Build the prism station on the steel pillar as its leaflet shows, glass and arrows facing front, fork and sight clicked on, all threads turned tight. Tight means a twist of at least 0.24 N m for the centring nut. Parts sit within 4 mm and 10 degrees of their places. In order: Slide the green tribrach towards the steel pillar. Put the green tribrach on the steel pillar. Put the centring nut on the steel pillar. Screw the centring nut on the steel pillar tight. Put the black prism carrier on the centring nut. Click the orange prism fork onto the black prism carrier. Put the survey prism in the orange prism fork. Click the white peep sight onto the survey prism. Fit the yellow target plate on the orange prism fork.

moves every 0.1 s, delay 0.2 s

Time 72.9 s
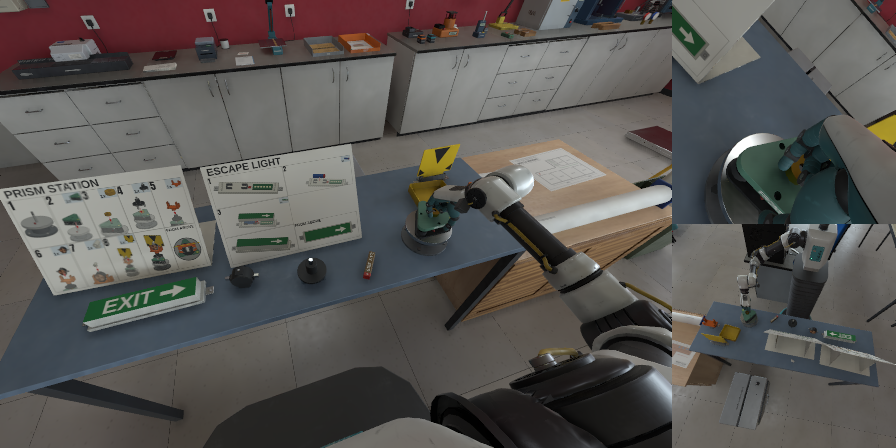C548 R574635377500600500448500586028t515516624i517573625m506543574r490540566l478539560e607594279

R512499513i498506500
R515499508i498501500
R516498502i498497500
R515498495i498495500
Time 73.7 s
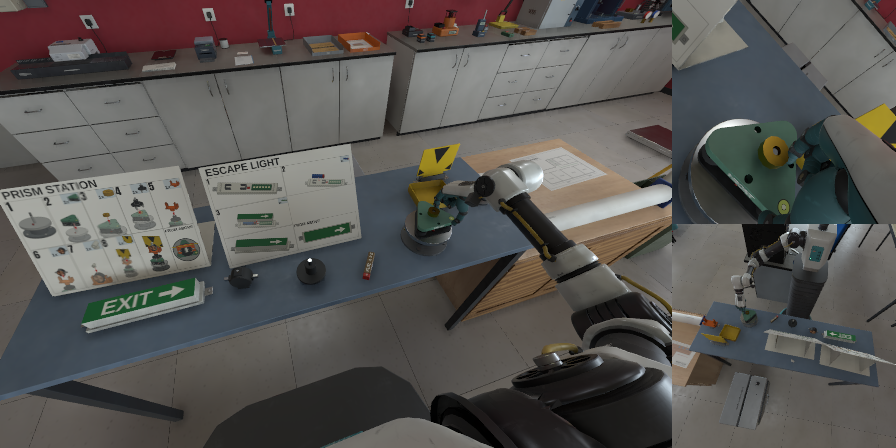C548 R582636380500600500449500586033t515516624i513583625m506543574r490540566l478539560e604594282

R484499484i503492499
R478499488
R478499496
R481500504i501507501
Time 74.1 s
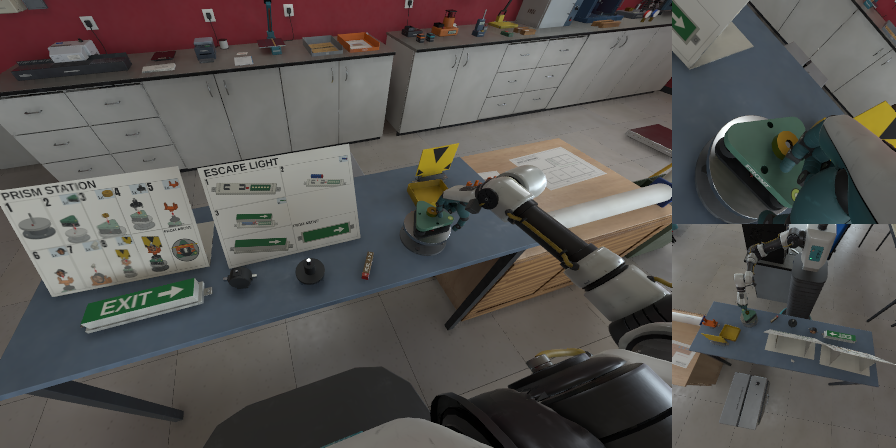C548 R579635375500600500449500586026t515515624i515570624m506543574r490540566l478539560e610587277

R488501511i500508501
R494500515i500507501
R500499516i498508501
R505499515i498508501
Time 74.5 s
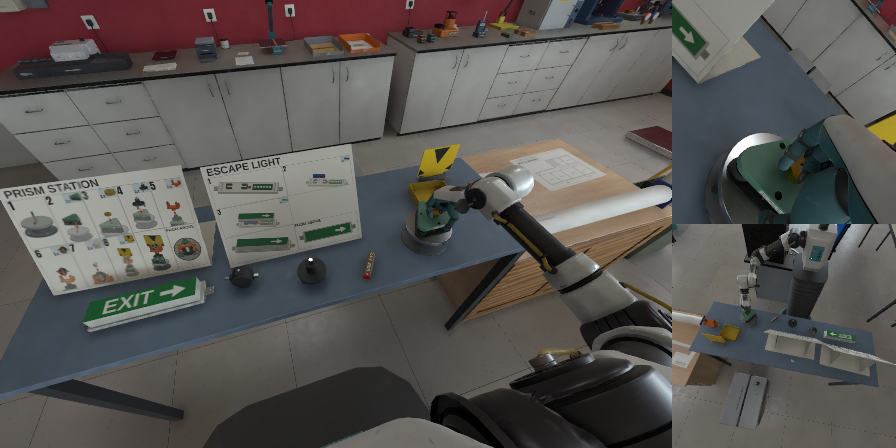C548 R574635377500600500448500586028t515516624i517573625m506543574r490540566l478539560e607594279

R512499513
R516499508i497501500
R517499502i498497500
R515498495i499495500
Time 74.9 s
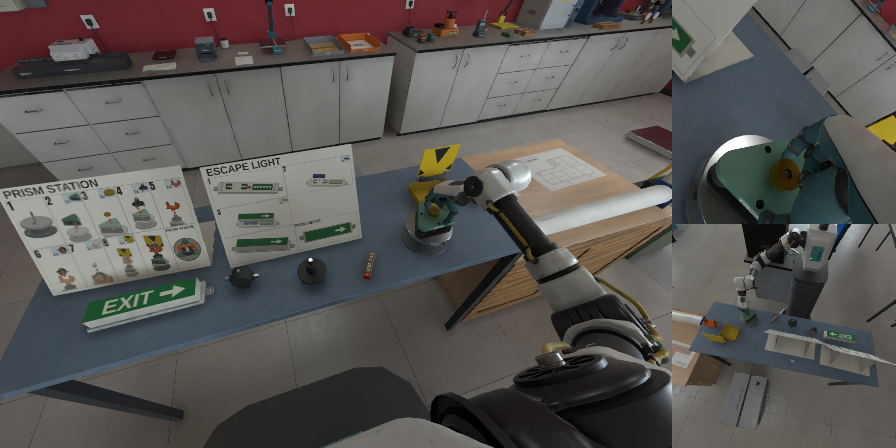C548 R577636382500600500448500585033t515516624i516584626m506543574r490540566l478539560e601599283

R510498489i500494500
R505497485i500494500
R499498484i501493500
R491498483i502491500
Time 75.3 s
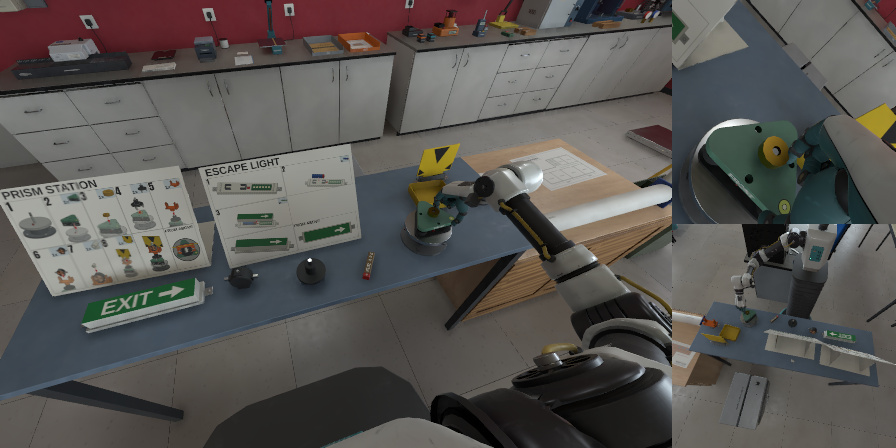C548 R582636380500600500449500586033t515516624i513584626m506543574r490540566l478539560e604594282

R484499484i503491499
R478499487i503495499
R478499496
R481500504i501506501
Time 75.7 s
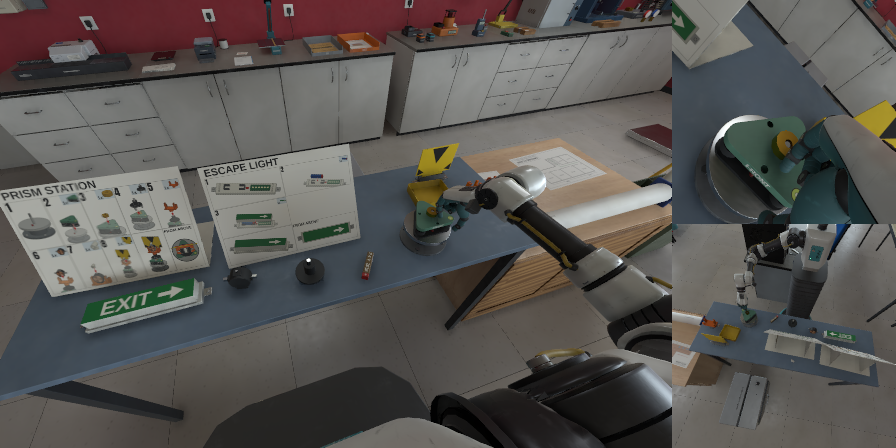C548 R579636375500600500449500586026t515516624i515570624m506543574r490540566l478539560e610587277

R487501511i500507501
R494500515i499507501
R500499516i499508501
R506498515i498506501
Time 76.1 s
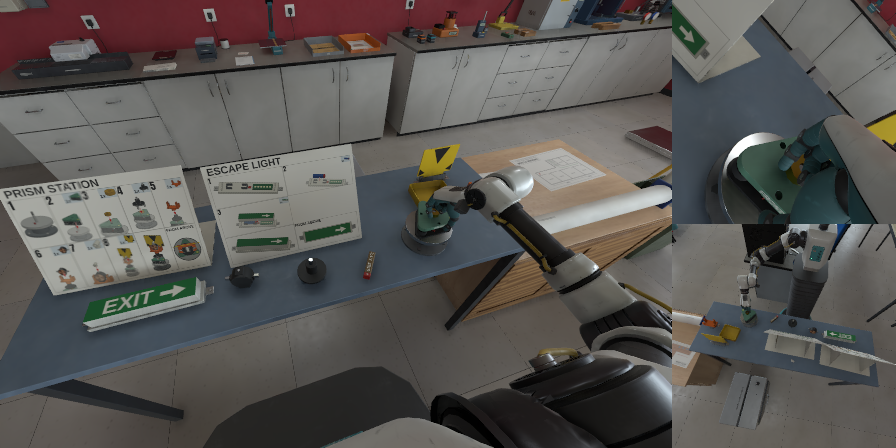C548 R574636377500600500448500586028t515516624i517574625m506543574r490540566l478539560e607594279

R507497515i498505500
R500495515i498500500
R495494512i498498500
R494495506i499497500
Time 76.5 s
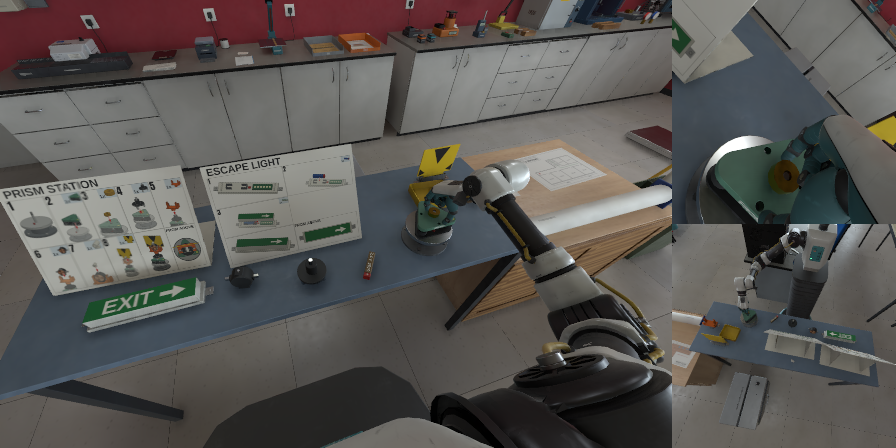C548 R576636383500600500448500585032t515516624i516582626m506543574r490540566l478539560e600599284

hold
Ri501498499
Ri501499500
R500499498
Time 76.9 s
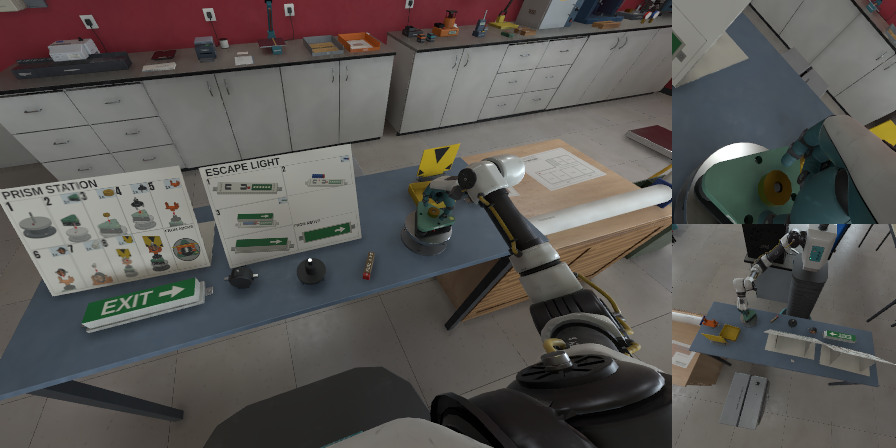C548 R574635385500600500448501586031t515516624i514579626m506543574r490540566l478539560e595602288

R503501493
R507502488
R512501491
R515499496
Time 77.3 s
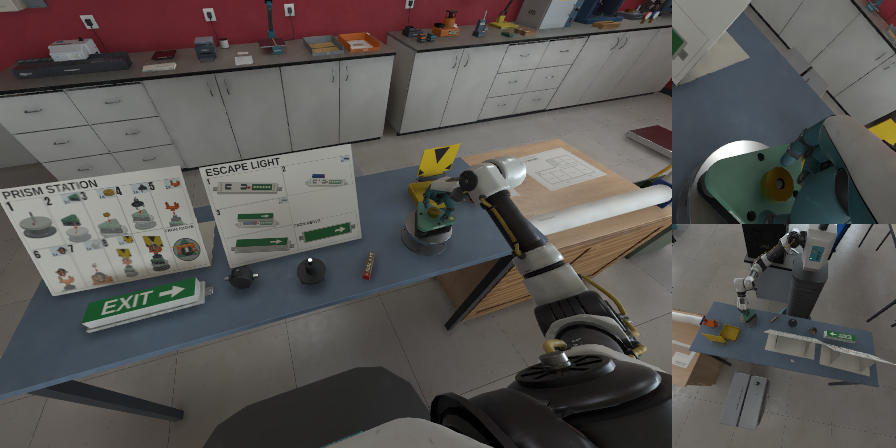C548 R575635384500600500448501586031t515515624i515579626m506543574r490540566l478539560e596601286

R515499496i500496499
R514499492i500493499
R510499487i500491499
R504499484i501490500
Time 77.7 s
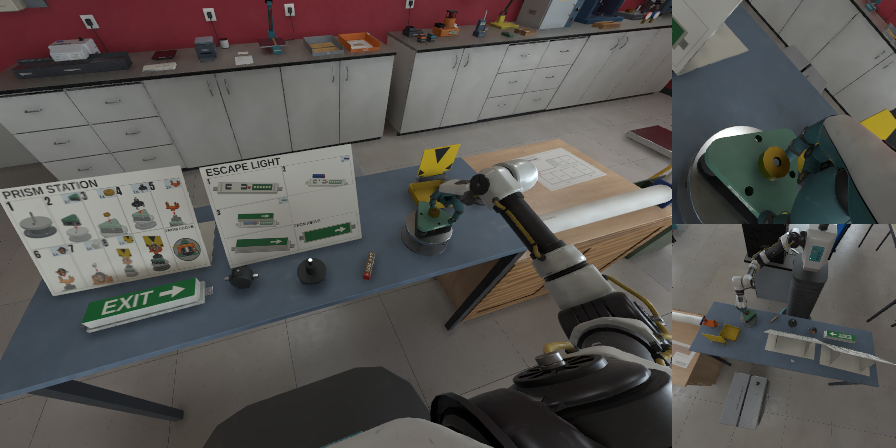C548 R580636382500600500448500586034t515515624i515585625m506543574r490540566l478539560e602597283

R495498482i502489500
R488498483i503490500
R481499486i503493500
R480499493i502501501
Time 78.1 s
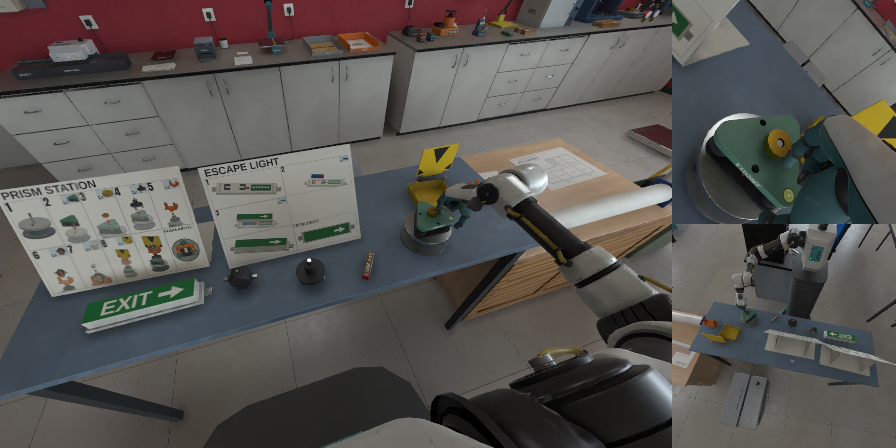C548 R582636377501600500449500586028t515516624i514574625m506543574r490540566l478539560e608589278

R482500501i501505501
R485500508i500506500
R491500512i499508500
R496499515i498510501
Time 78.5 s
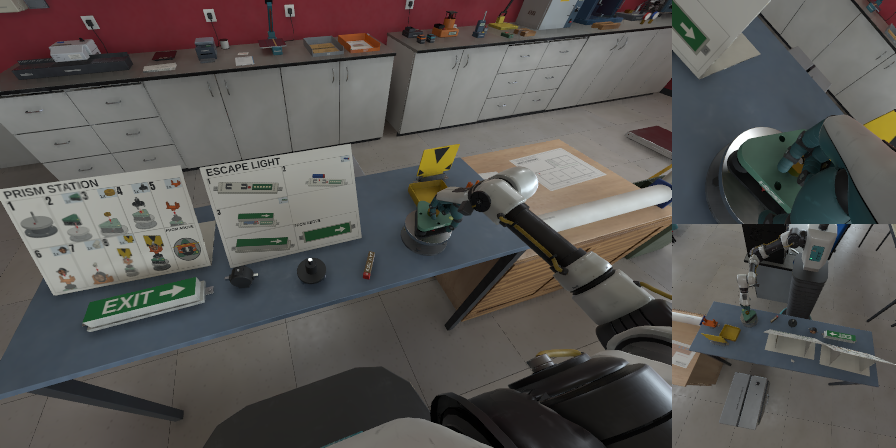C548 R576636375500600500448500586026t515516624i517570625m506543574r490540566l478539560e609591278

R503499516i497511501
R509499515i497510501
R515499512i497506500
R517499506i498500499
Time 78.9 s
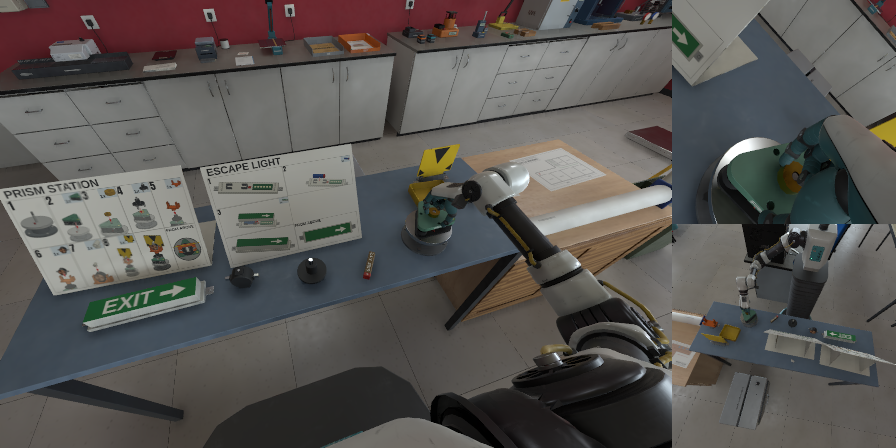C548 R575636381500600500448500585031t515516624i516581626m506543574r490540566l478539560e602598282

R516498498i499497499
R512498492i500496500
R508498487i500496500
R502498484i501494500
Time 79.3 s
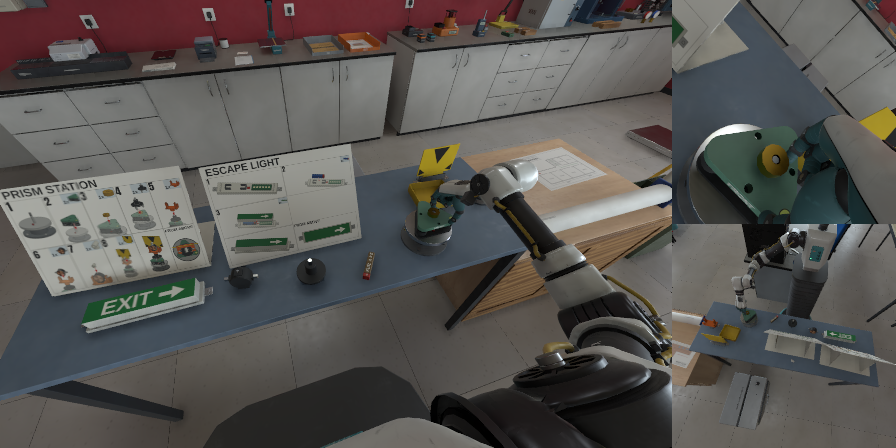C548 R581636382500600500448500586033t515516624i513583625m506543574r490540566l478539560e602597283

R496499483i502492500
R488499483i503490500
R481499486i503491500
R476499490
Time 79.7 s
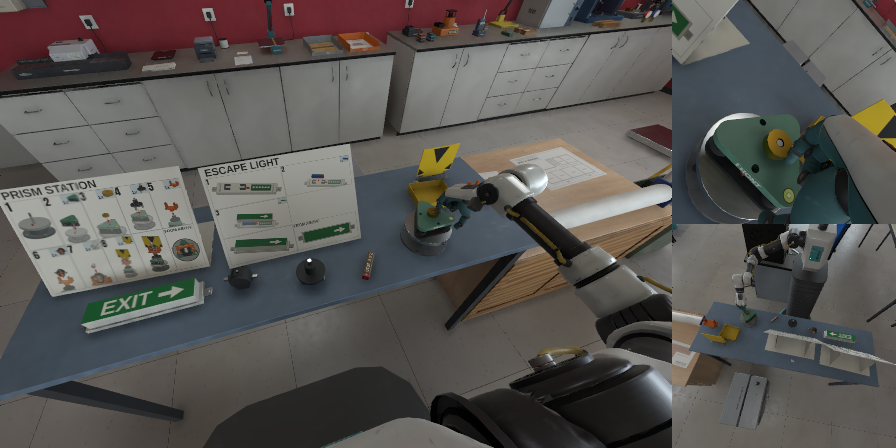C548 R582636377501600500450500586032t515516624i513581625m506543574r490540566l478539560e608590278

R479499500i501504501
R484500508i501507502
R491500514i500506501
R497500515i499508501
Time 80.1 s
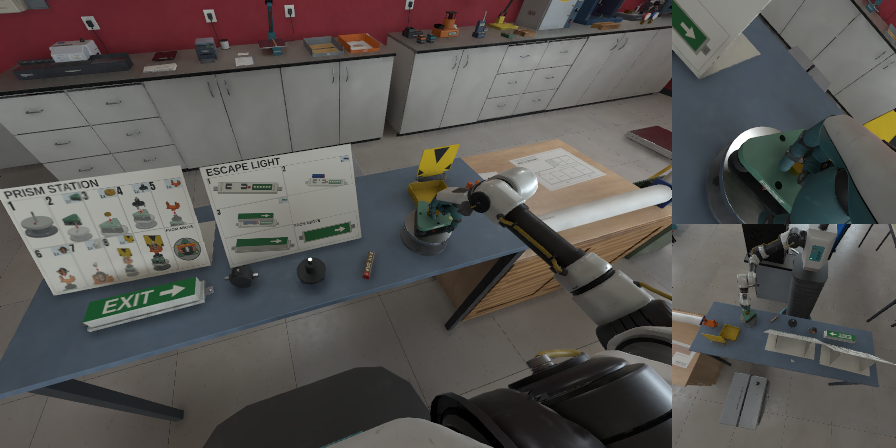C548 R576636376500600500449500586027t515516624i516572625m506543574r490540566l478539560e609591278

R503500515i498508500
R507498515i498508500
R504496516
R498494515i498500500
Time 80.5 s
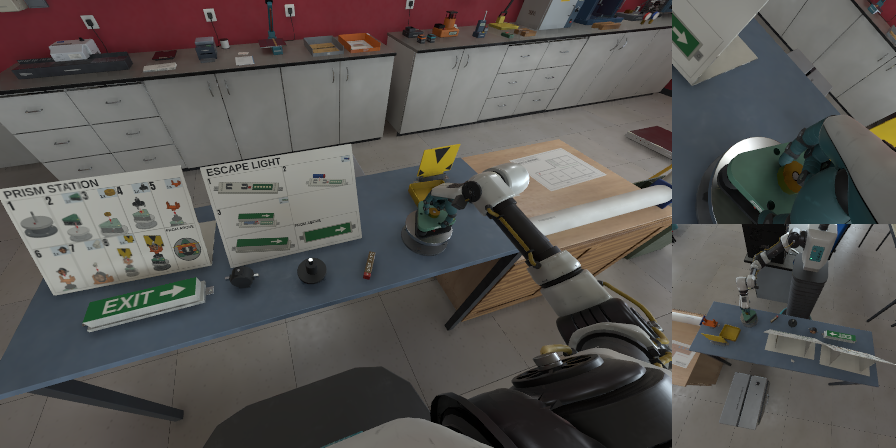C548 R575636381500600500448500585031t515516624i517580626m506543574r490540566l478539560e602598282

R494495509i499498500
R495496503i500497500
Ri500497500
hold
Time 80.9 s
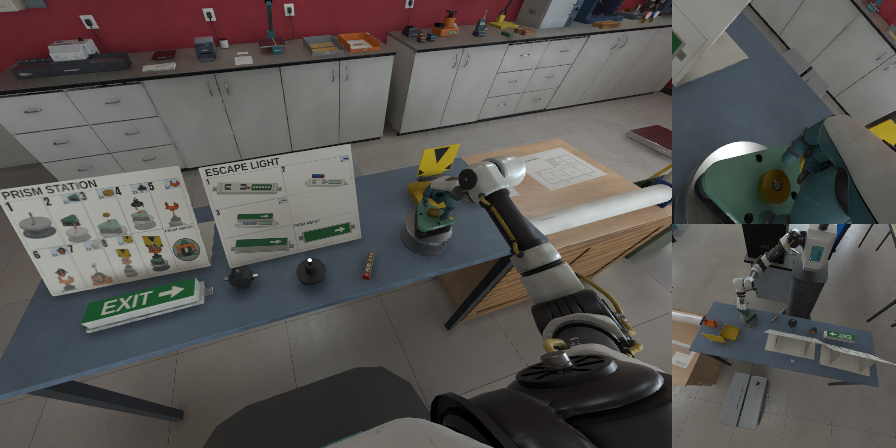C548 R574635385500600500448500586032t515516624i515581626m506543574r490540566l478539560e595601287

hold
R500501499i500499500
R500502499500498500500
R499502499500485500500
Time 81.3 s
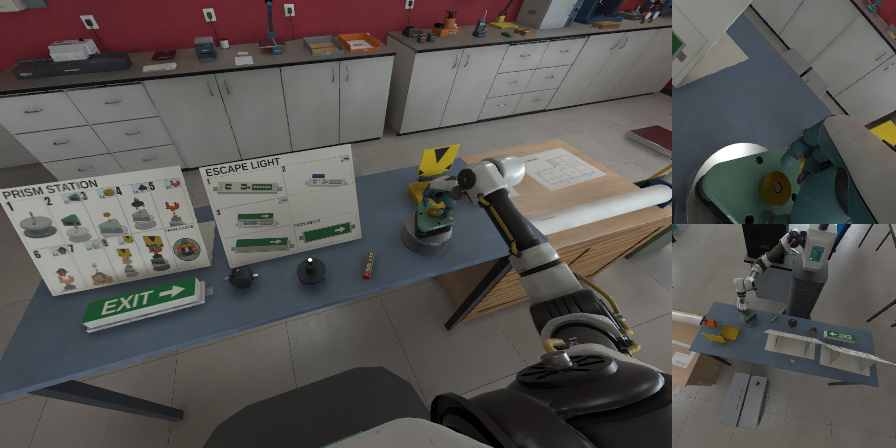C548 R574635385500600500448500586031t515516624i515579626m506543574r490540566l478539560e595602288

R499500499500472500500
R500498500500464500500
R500498500500462500500
R499498500500462500500
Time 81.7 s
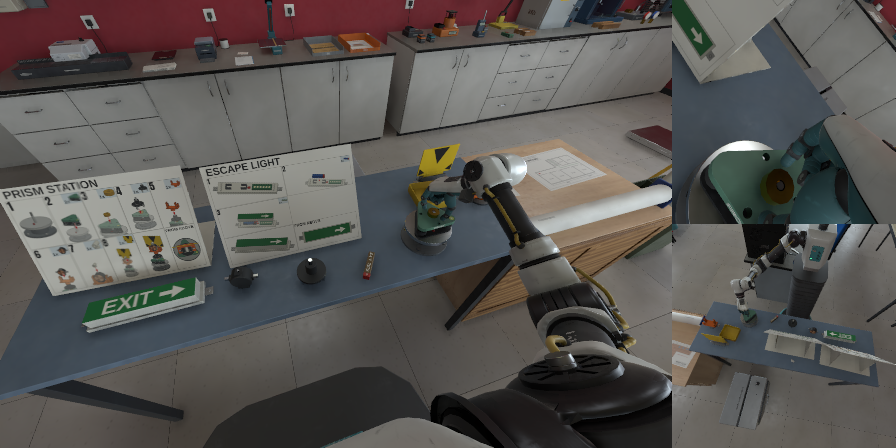C548 R574636385501600500429501570030t515515624i515578626m506543574r490540566l478539560e594601290

R499498499500462500500
R499498499500462500500
R498497499500464500500
R497497498500476500500
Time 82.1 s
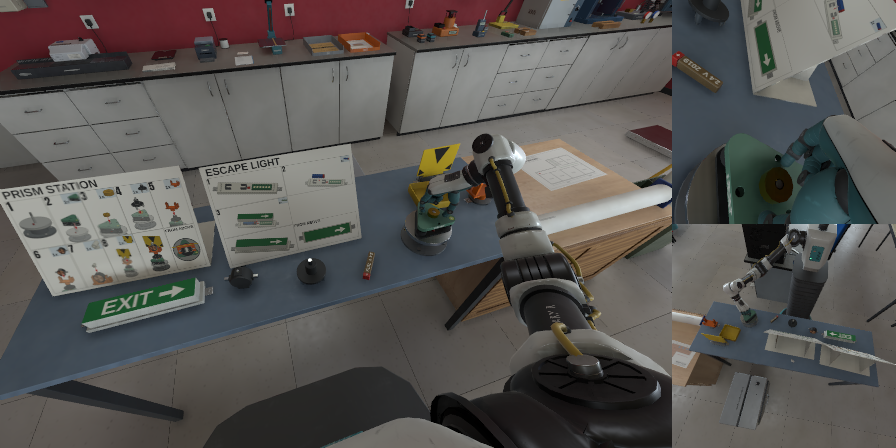C548 R574636385500600500403500525030t515515624i515578626m506543574r490540566l478539560e585597303

R498497497500489499500
hold
Rt500505500i500494500
hold
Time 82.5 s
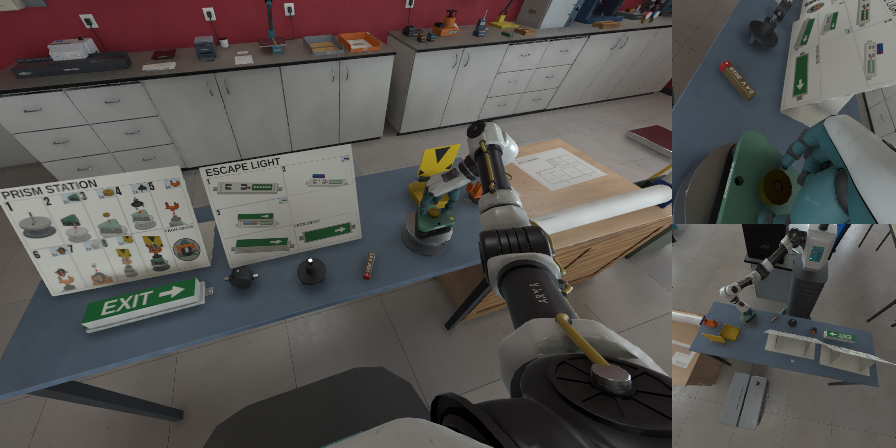C548 R574636385500600500400500497030t515515624i515578626m506543574r490540566l478539560e576590313

Ri500494500
R499498499t500504500i500494500
Ri500494500
Rt500504500i500493500
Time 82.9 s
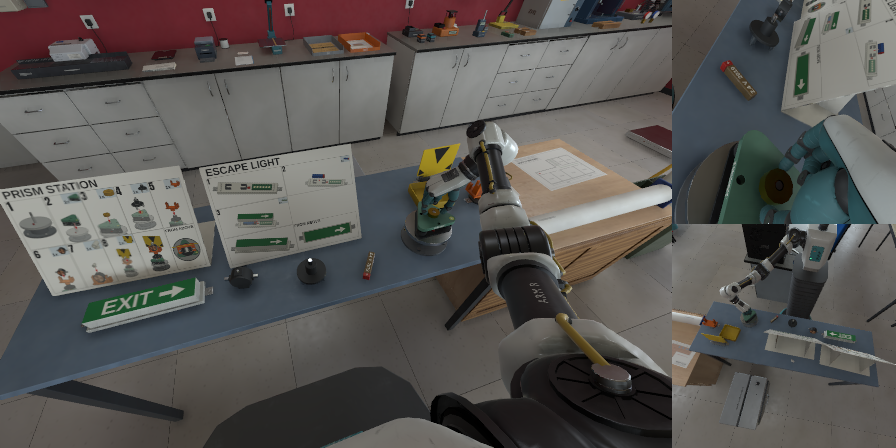C548 R574636385501600500400501497023t515520624i515572626m506543574r490540566l478539560e576590314

Rt500504500i500499499
Rt499500500i500496499
Rt501514497i503482495m500500499r500500499l501500499
Rt503528491i506467488m500500497r500500497l501500497
Rt505539484i508459480
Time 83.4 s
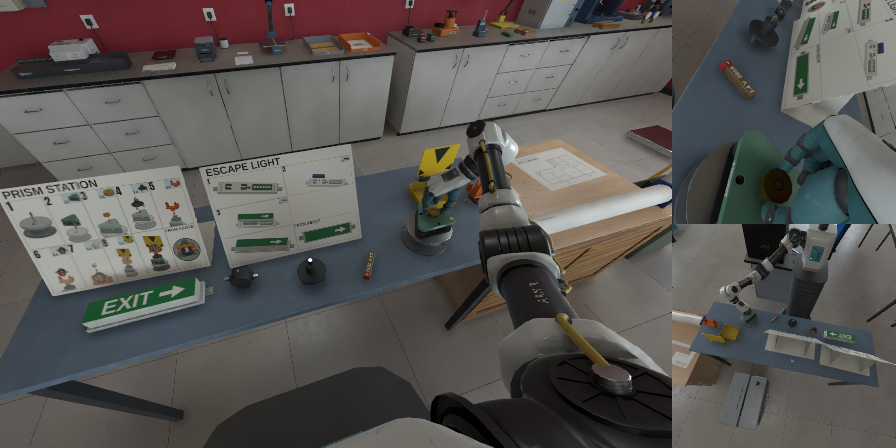C548 R574636385501600500400501498018t515523624i515569626m506543574r490540566l478539560e576590314

Rm500500497r500500497l501500497
Rt505539483m500500497r500500497l501501497
Ri508461480m500500497r500500497
Rt505537484m500500497r500500497l500500498
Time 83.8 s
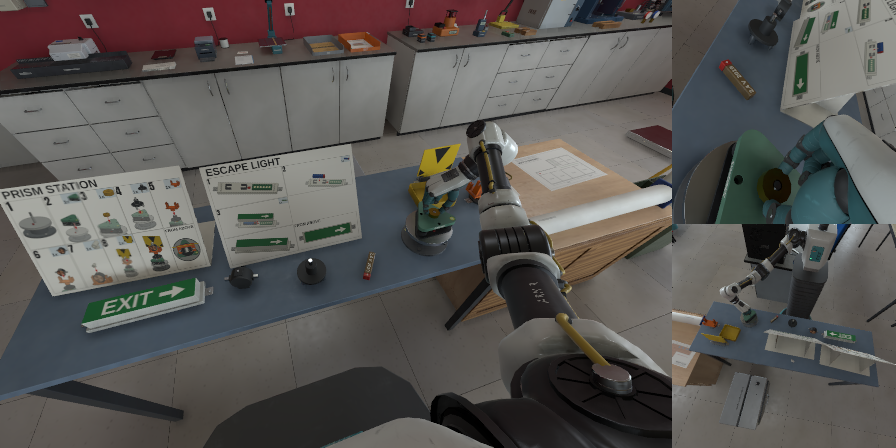C548 R574636385501600500400501498014t515526624i515566625m506543570r490540562l479539556e576590313

Ri508460480m500500497r500500497l500500498
R500498497500504500500
R500498497500512500500t506537484m500500497r500501498l500501498
R500498497500518500500
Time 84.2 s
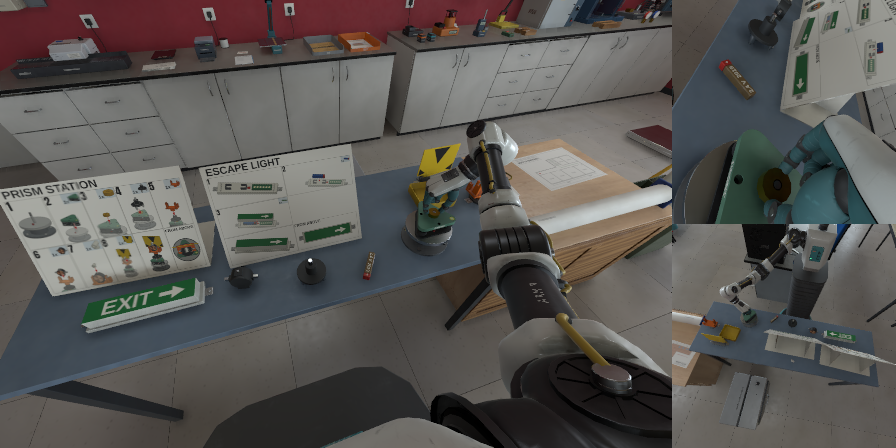C548 R574636385500600500400500498014t514526624i515566625m507544566r490540559l479540553e576590313

R500498496500520500500
R500498496500520500500t507537484m500501499r499501499l500501499
R499498497500520500500
R499498497500521500500
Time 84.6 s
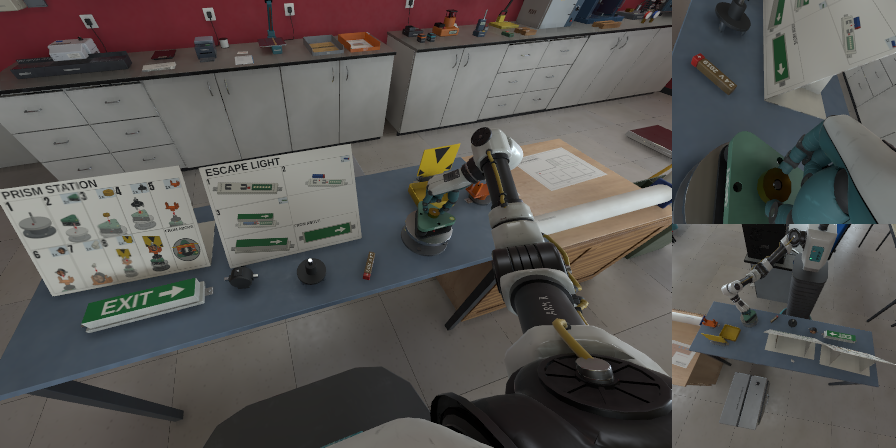C548 R574636385500600500402500521013t512527624i515566625m507544564r490541557l479540551e581595307

R499498497500521500500t509537484m500501499r500502499l500501500
R499498497500521500500
R499498497500520500500
R498498496500520500500
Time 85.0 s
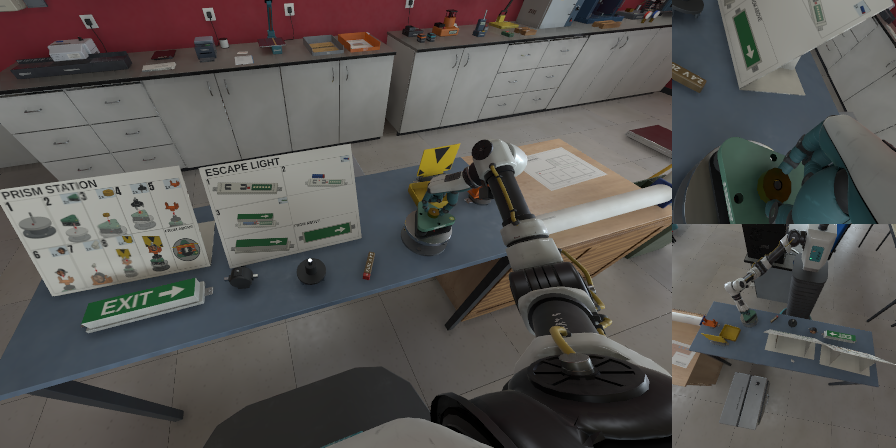C548 R574636386500600500412500548014t513527624i515566625m507545563r490543556l478542551e588598299

R498498496500520500500
R498498497500521500500
R497497497500521500500
R497497497500520500500
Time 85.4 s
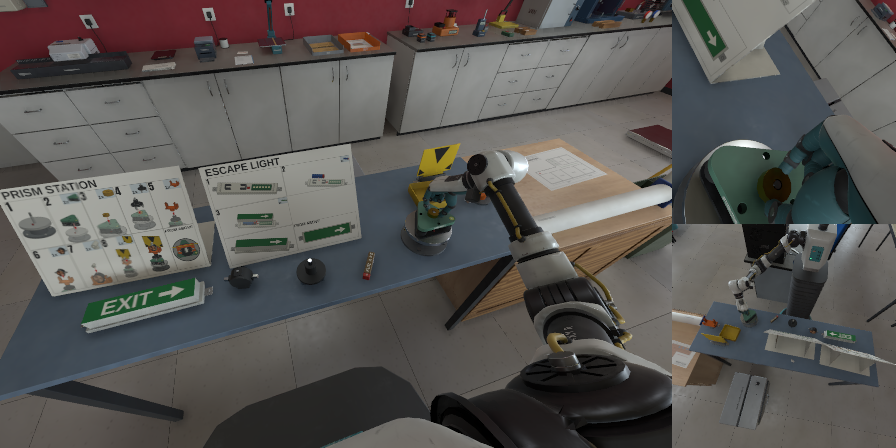C548 R574636385501600500429500570014t514527624i515566625m507545562r490543556l478542551e593600292

R497498497500520500500
R497498497501520500500
R497497497501521500500
R497497497500520501500
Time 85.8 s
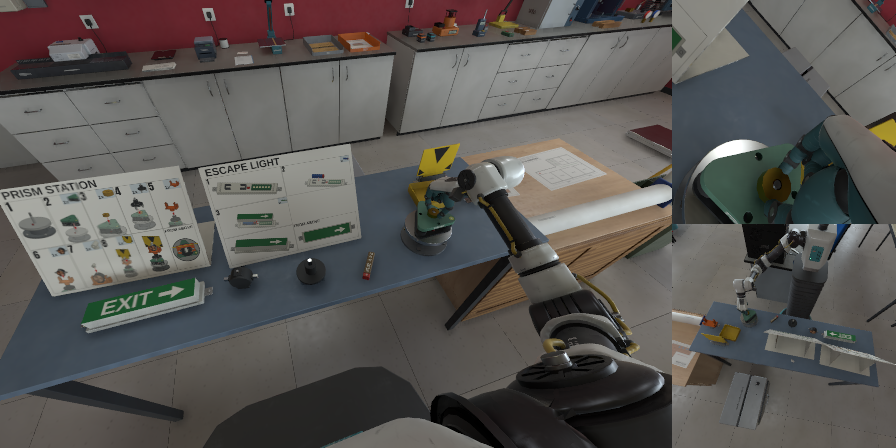C548 R574636385501600500451500587014t514527624i515566625m507545562r490543556l478542551e594602287

R497497498500520501500
R496497498500521500500
R496497498500521500500
R496497498500520500500
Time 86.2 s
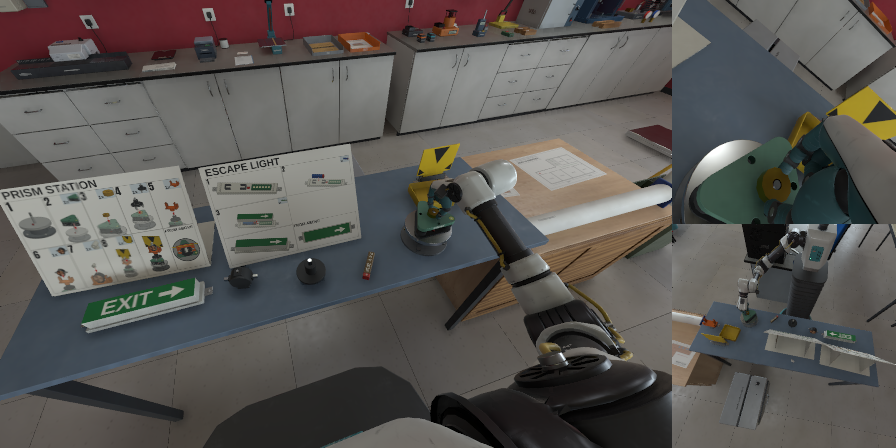C548 R575636385500600500476500597014t514526624i515566625m507545562r490543556l478542551e593605285

R496497498500520500500t509537484i508461481
R496497498500520500500
R496497499500520500500
R496497499500521500500
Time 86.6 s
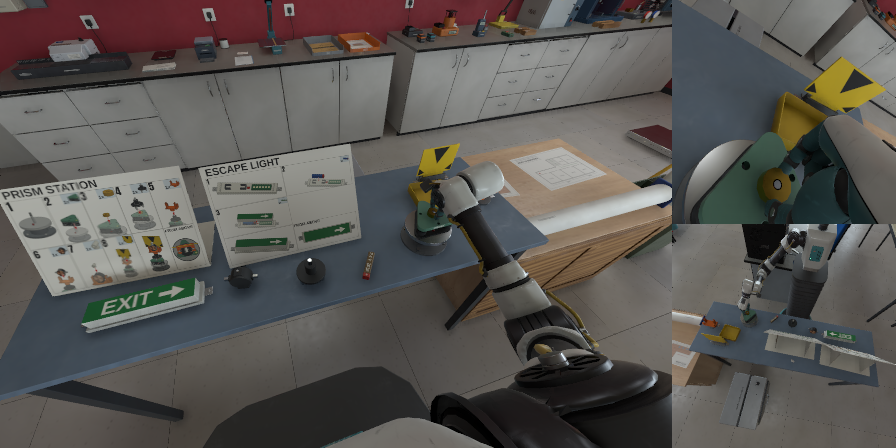C548 R574636385501600500504500600014t513527624i515566625m507545562r490543556l478542551e587611285

R496497499501521501500
R496497499501521501500
R496497500500520500500
R496497500500520500500
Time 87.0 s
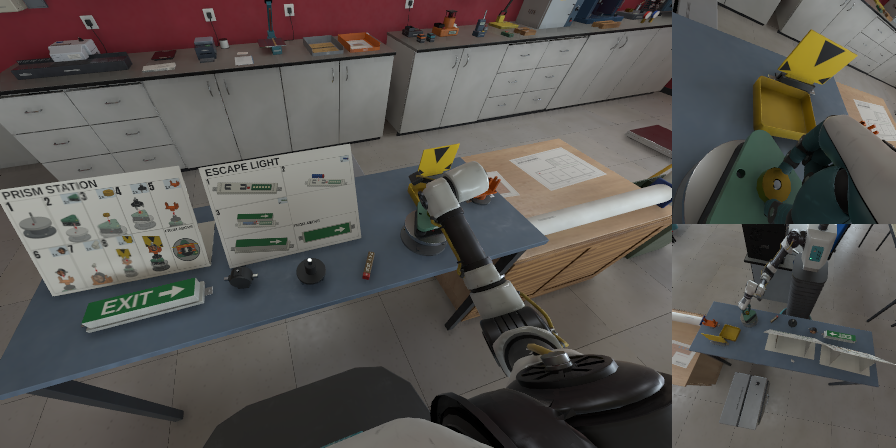C548 R575636385500600500532500595014t514527624i515566625m507545562r490543556l478542551e578615286

R496497500500520500500t510537483
R496497500500521500500
R496497500500521500500
R496497501501517500500
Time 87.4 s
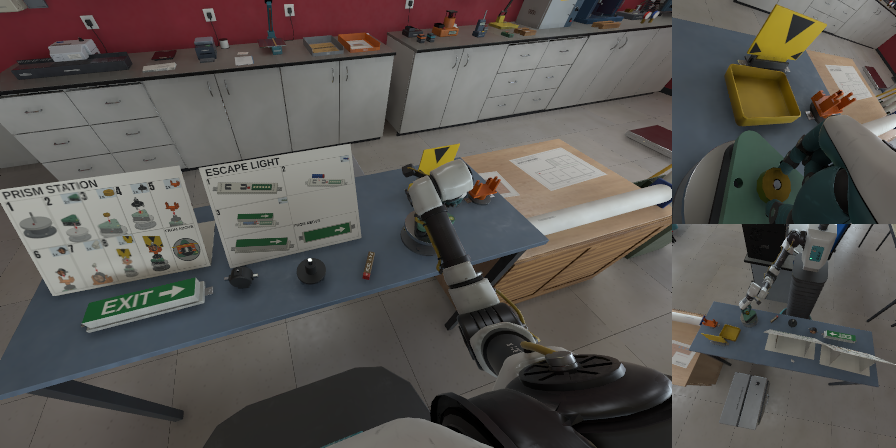C548 R575636385500600500556500583014t512527624i515566625m507545562r490543556l478542551e570618290

hold
hold
R496497501500501501500t514537483
hold
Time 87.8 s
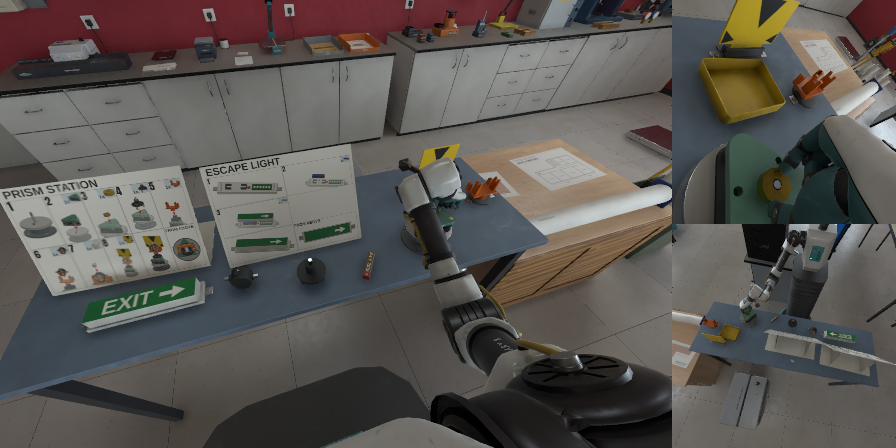C548 R575636385501600500570500571013t511527623i515566625m507545562r490543556l478542551e563619293

R499498500500500500500
hold
Rt515537483i508462482
hold
Rt512533487i506468486
Rt505514496i502486496
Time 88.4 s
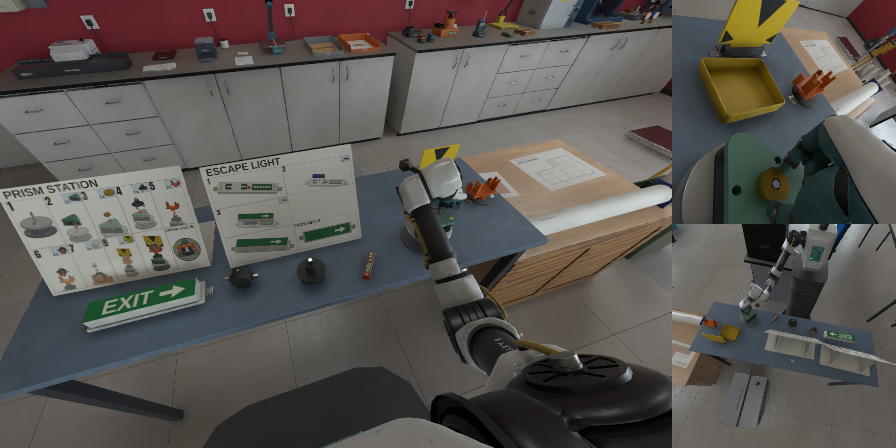C548 R575636385501600500570499571013t512527624i515565625m507545562r490543556l478542551e564618293

Rt499500500i500501500
Rt499498500i500503500
Rt500496500i500504500
Rt502489500i500512500m500499504r500498503l501498502
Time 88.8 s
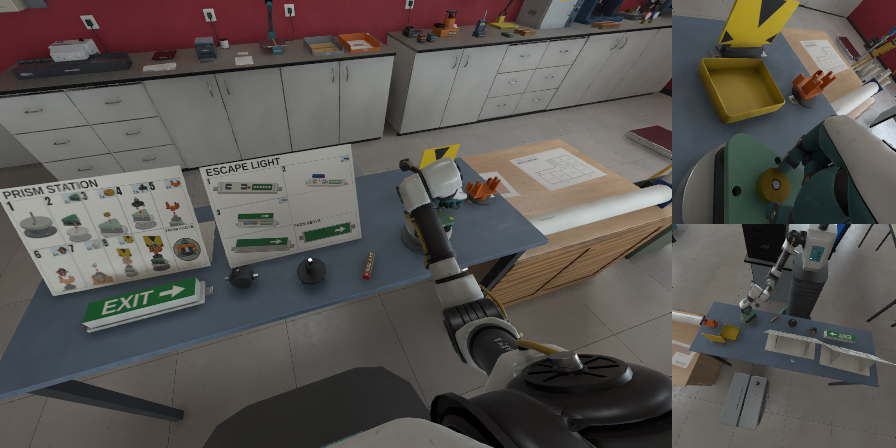C548 R575636385501600500570499571016t511525624i515567626m507545562r490543556l478542551e564618293

Rt504488500i500512500m500498507r500497504l500499503
Rt503493500i500507500m500499508r500498507l501498506
Rt502499501i500501500m500500506l500499504
Rt501502501m500500505r500499503
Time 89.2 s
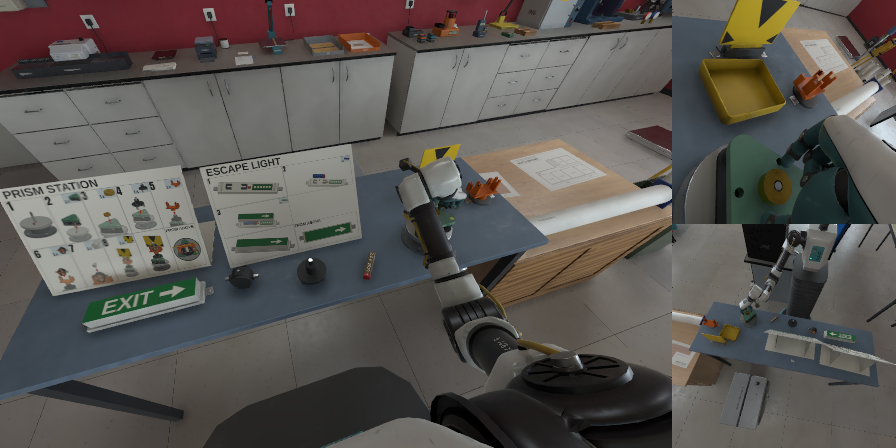C548 R575636385501600500570500571032t514514624i515579626m507543568r490541559l478541553e564618293

R499498498500499500500r500500502l500500502
R498498499500487500500t500501500r500500502
R497497500500471500500r500500502
R498497500500461500500l500500501
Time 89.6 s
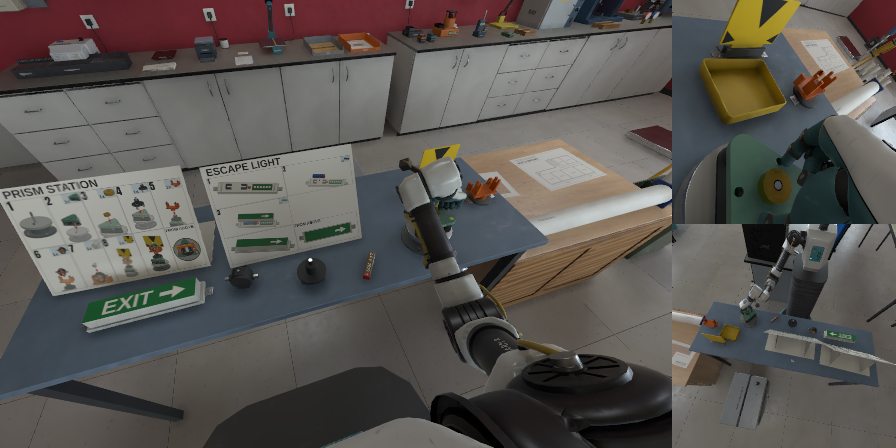C548 R575636385500600500569500572031t515515625i515579626m507543574r490540564l478540558e564618293

R499497499500458501500r500500501
R499498499500456501500
R498498499500456501500l501500501
R498498499500457500500
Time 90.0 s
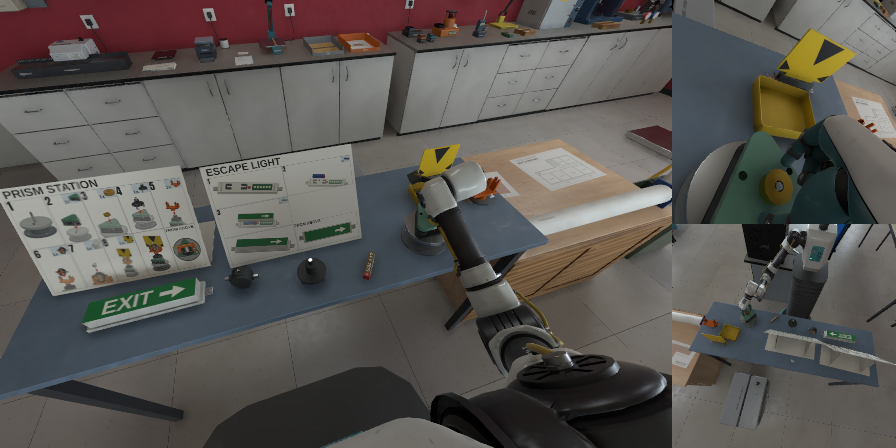C548 R575636385501600499524500597031t515515625i515579626m507543574r490540566l478540559e577616287

R499497499500457501500
R499498499500457501500
R499497500500457501500
R499498500500456501500
